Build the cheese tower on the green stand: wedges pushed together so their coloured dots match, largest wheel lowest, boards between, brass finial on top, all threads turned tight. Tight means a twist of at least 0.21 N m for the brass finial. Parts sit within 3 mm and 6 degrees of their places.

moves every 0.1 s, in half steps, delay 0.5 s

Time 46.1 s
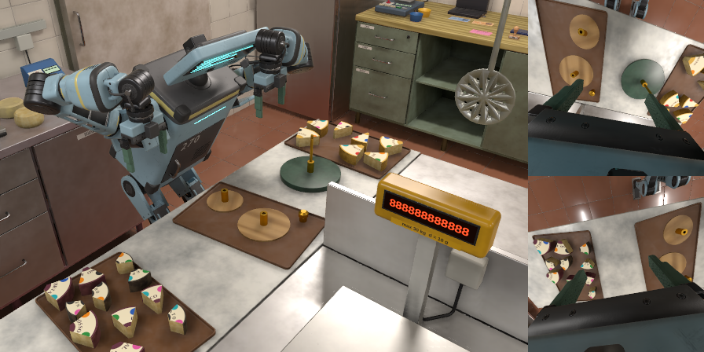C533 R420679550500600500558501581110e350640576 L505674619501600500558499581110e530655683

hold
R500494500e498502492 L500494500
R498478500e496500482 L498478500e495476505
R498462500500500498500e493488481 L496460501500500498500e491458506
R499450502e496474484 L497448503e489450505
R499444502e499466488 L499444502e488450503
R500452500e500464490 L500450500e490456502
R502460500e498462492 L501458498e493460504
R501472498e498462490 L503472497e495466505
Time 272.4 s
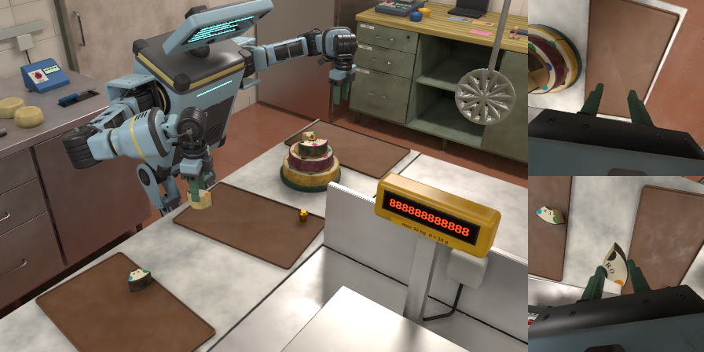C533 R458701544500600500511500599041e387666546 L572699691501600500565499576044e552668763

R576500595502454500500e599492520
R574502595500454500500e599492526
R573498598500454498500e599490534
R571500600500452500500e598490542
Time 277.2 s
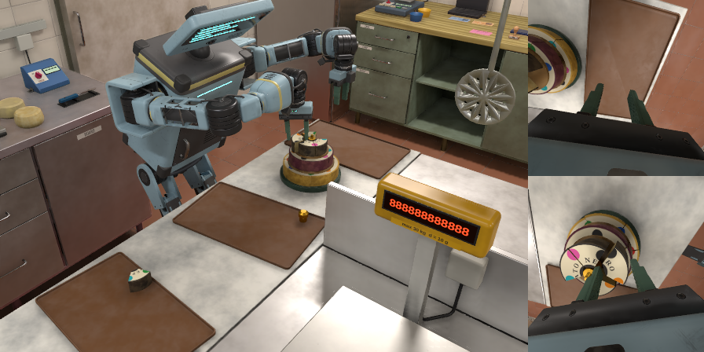C533 R529712641516599496403517518051e468664585 L572700691501600500565499576044e553668763

R504502499e500494502
R504500499
R500500500
R496498501
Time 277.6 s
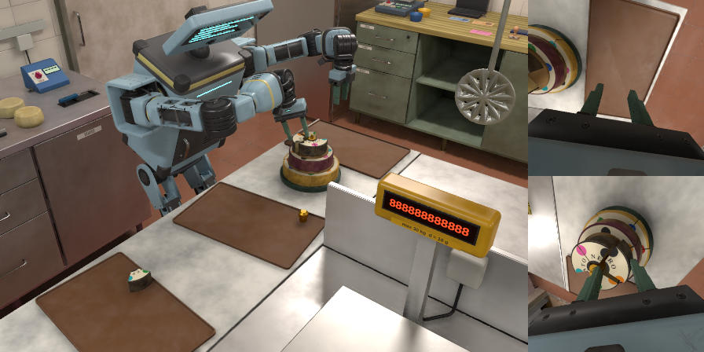C533 R530711641531595494407531518041e467663584 L572700691501600500565499576044e553668763

R496498501
hold
hold
R494488493
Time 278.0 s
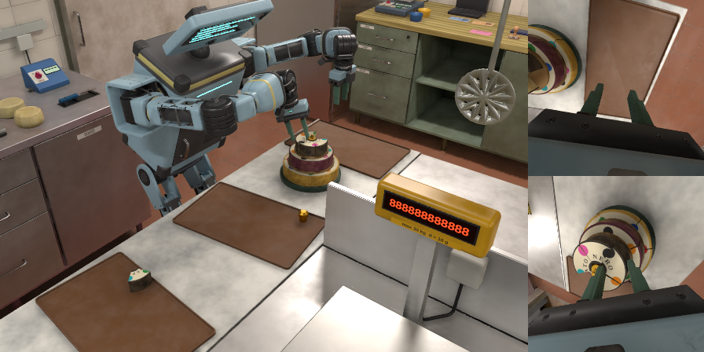C533 R531711641530595494406531518040e467663584 L572700691501600500565499576044e553668763

R483476481500502500517
R463464457500508502500
R445462433501512504500
R431472416502514510500
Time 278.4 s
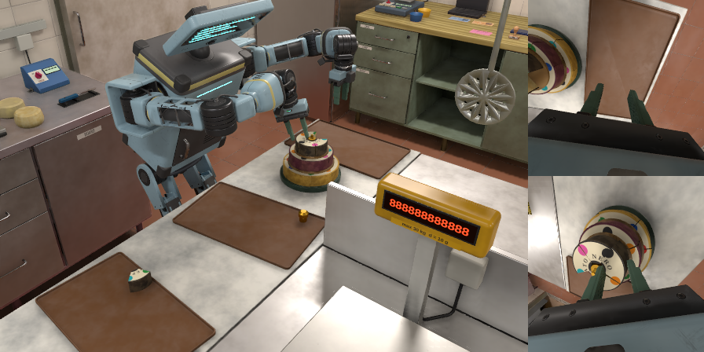C533 R531711641530595494406531518040e467662584 L572699691501600500565499576044e553668763

R420488408504514516500e429496428
R418498406507516521500e424498432
R416500407508516523500
R416502407508516523500
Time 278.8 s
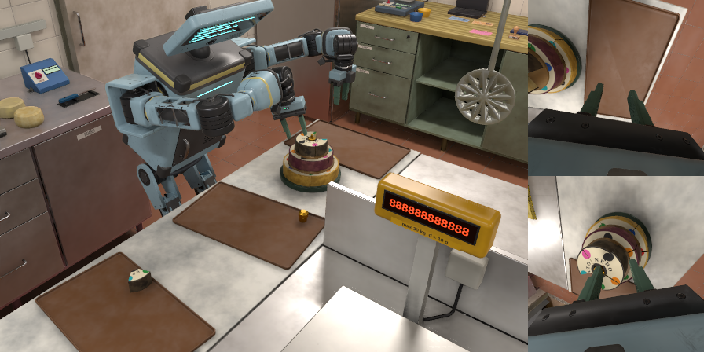C533 R525705635529595494407530521057e461659576 L572700691501600500565499576044e553668763

R418502406507514521500
R418502406507514519500
R419502408506516515500e404506459
R420502408504516509500
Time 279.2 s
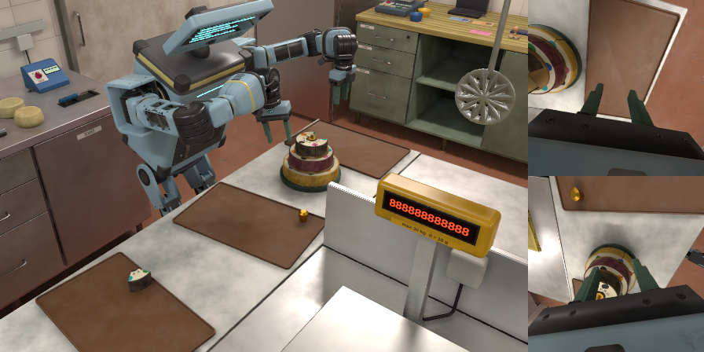C533 R508703615518598495407519532057e445659561 L572699691501600500565499576044e553668763

R422500406501516506500
R422500407501516504500
R424500407500516502500
R424500407498514500500
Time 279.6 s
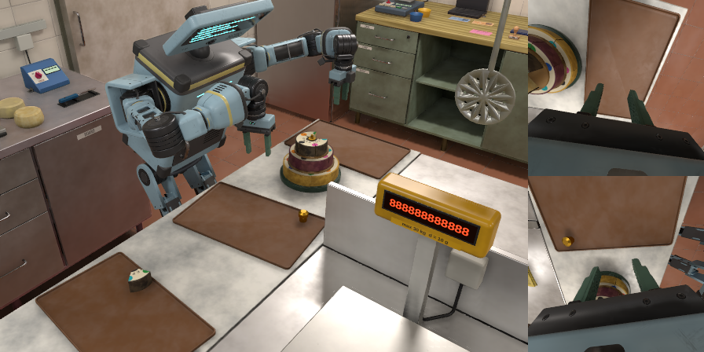C533 R490703595504600499410504543057e425662550 L572700691501600500565499576044e552668763

R424500407498514500500e398508502
R424502405500516500500e403506509
R424506407500516500500
R424520407498516500500
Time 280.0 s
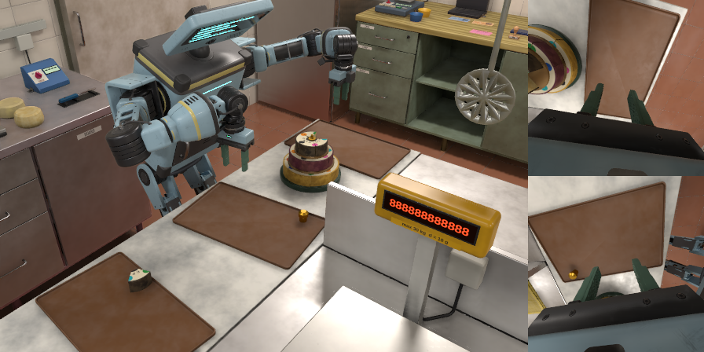C533 R473703575500600501416500554057e401665545 L572700691501600500565499576044e552668763

R424536407499516502500
R424552407500514502500
R424564407500514500500
R424570407498516500500
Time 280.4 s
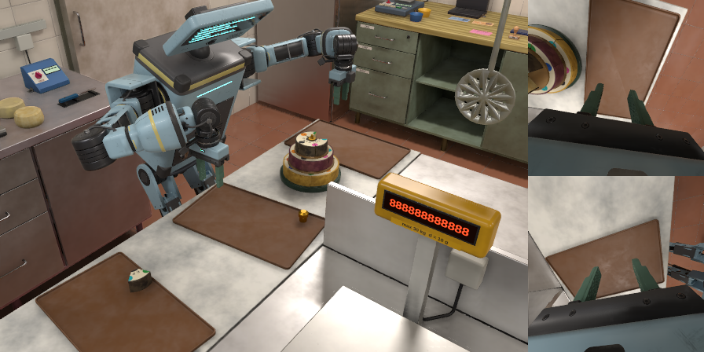C533 R456703555501600500422500563057e380668547 L572700691501600500565499576044e553668763

R422570406498516500500
R424568407500514500500
R429566410500512500500
R438556422498510500500
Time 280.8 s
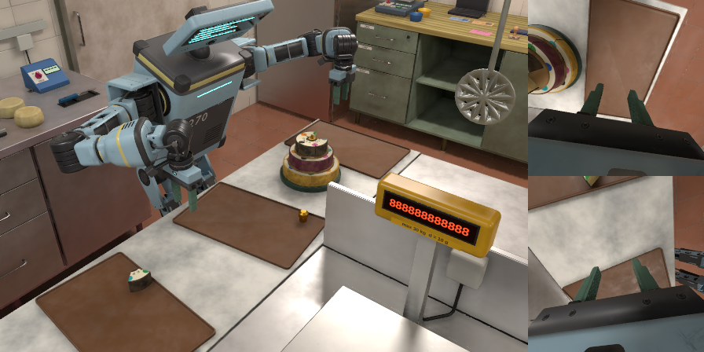C533 R440712535500600501430500571057e365673552 L572700691501600500565499576044e553668763

R453544439
R473528463498502499500
R488514482
hold
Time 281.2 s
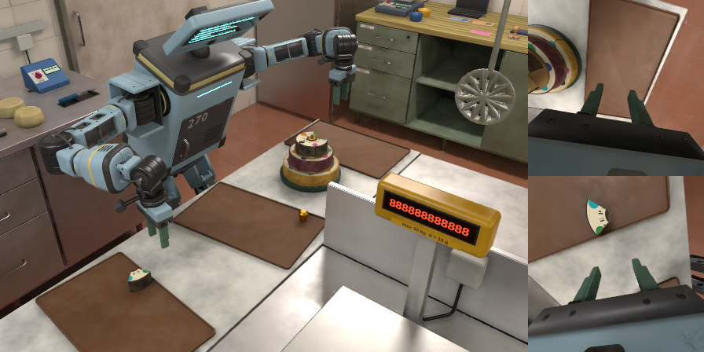C533 R423727515500600501438499579057e358675555 L572699691501600500565499576044e553668763

R500500498
hold
hold
hold
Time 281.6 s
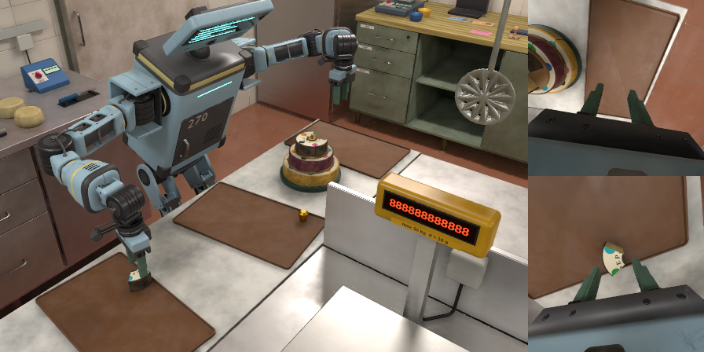C533 R414736504501600500441500581057e357676555 L572699691501600500565499576044e553668763

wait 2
R500512500
R500524500
R500528500
R502526500
R500518500
